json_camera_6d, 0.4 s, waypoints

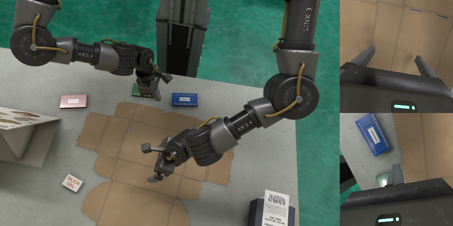R -46 -58 1018, 25 57 78, -25 82 -52, 0. L -46 170 908, -41 38 83, 25 -82 51, 110. Base. Camera 943, 3 -43 -90
{"right": {"position": [-0.046, -0.058, 1.018], "rotation": [0.937, 0.068, -0.344, -0.249, 0.820, -0.516], "gripper": 0.000}, "left": {"position": [-0.046, 0.170, 0.908], "rotation": [-0.876, -0.415, -0.247, 0.248, -0.825, 0.508], "gripper": 0.110}, "base": [0.000, 0.000, 0.000]}

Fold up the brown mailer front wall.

{"right": {"position": [-0.041, -0.059, 1.022], "rotation": [0.936, 0.069, -0.346, -0.251, 0.820, -0.514], "gripper": 0.000}, "left": {"position": [-0.050, 0.175, 0.910], "rotation": [-0.877, -0.414, -0.245, 0.245, -0.823, 0.513], "gripper": 0.110}, "base": [0.000, 0.000, -0.001]}
